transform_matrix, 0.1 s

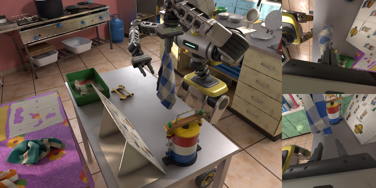R 333 -86 189, 9 90 -43, 99 -10 0, 42. L 340 88 386, -1 -13 -99, 100 -9 0, 2. Base. Camera 920 800 757, -43 -71 -56, -84 53 -4
right matrix: 0.045 0.995 0.090 0.333 0.425 -0.101 0.899 -0.086 0.904 -0.002 -0.428 0.189; gripper: 0.042
left matrix: 0.093 0.996 -0.011 0.340 0.987 -0.094 -0.128 0.088 -0.128 0.001 -0.992 0.386; gripper: 0.002
base: 0.000 0.000 0.000

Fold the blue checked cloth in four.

left gripper: 0.000
